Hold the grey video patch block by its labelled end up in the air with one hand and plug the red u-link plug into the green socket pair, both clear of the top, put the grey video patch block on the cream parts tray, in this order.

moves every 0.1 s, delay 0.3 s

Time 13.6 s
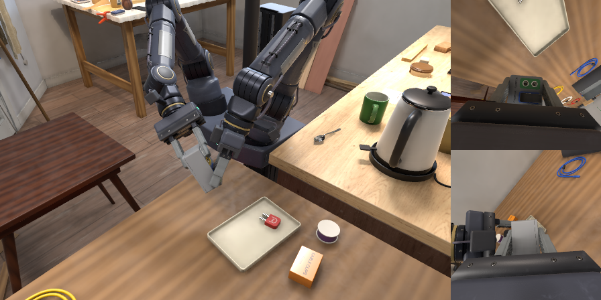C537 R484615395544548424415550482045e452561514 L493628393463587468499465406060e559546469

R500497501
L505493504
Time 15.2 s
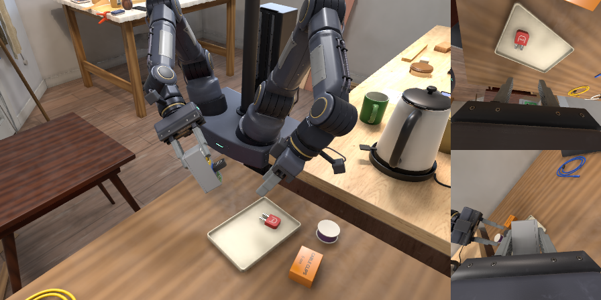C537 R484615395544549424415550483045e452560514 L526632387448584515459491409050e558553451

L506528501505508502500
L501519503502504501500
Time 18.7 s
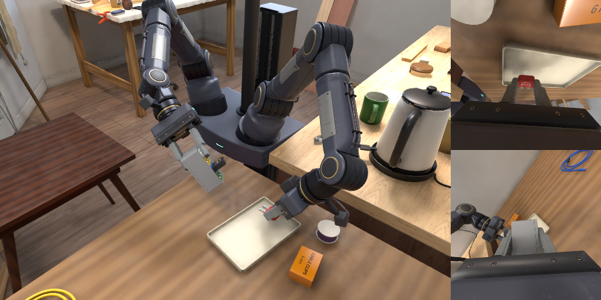C537 R484616395552546428421559481045e448564512 L527647388451582527433484427031e559559442

R500499501502497493500 L495482504485512503500
R500499502502498493500 L495483504485512503500
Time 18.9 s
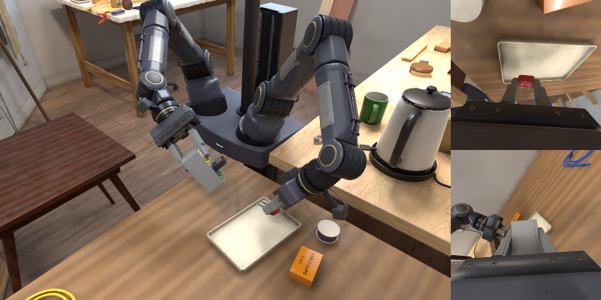C537 R484616395555545429424563481045e446565511 L527643388451584522428475435031e559556446

R500499502502498493500 L495483503485512503500
R500499502502498494500 L494483504485512503500
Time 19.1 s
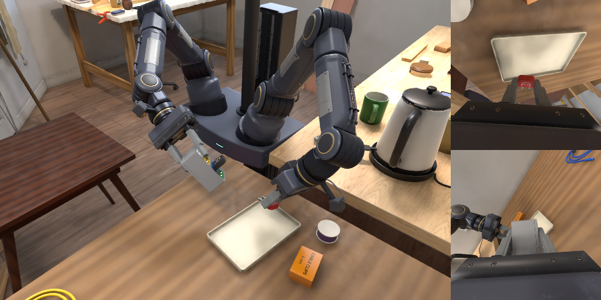C537 R484616395559543432428566480045e445567510 L526639389451585517423467445031e560554450

R499499502502497494500 L494483504484512503500
R500498502502497493500 L494483504484512503500
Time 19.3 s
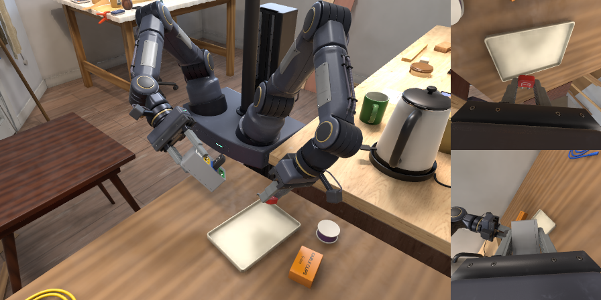C537 R484617395562542433431570480045e444568509 L524636389450586513420460456031e560552454

R500499502502498493500 L494484504485512503500
R500499502502498493500 L494484504485512503500
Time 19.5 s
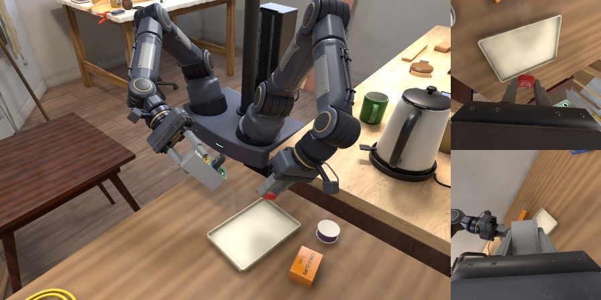C537 R484617395564540435435573480045e443569508 L523633390449586508417454467031e560550458

R499499502502498494500 L493484505485512503500
R499498501502498494500 L493484504485512503500
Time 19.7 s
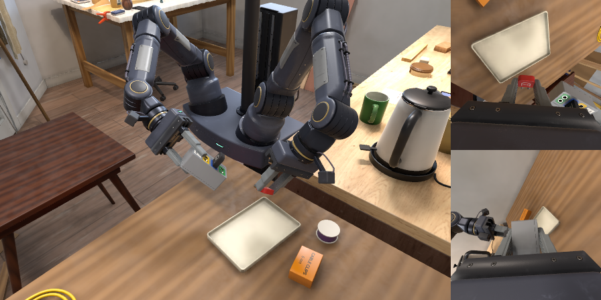C537 R484617395568538437439577480045e442571507 L522630390448585502416449480031e560548462

R500499501502497494500 L493485505485512503500
R500499502502497493500 L493485504485512503500
